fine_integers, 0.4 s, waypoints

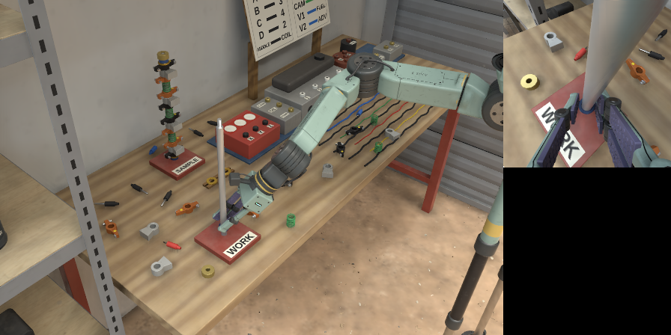R 544 647 781, 37 53 -76, 86 -50 7, 24. Base. Camera -232 1190 1674, 62 -50 -61, -63 -78 0
54385,64749,78079,-23285,-13800,-9095,2353,0,0,0

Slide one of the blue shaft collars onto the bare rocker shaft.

54382,64740,76442,-23267,-13815,-9084,2017,1,0,0
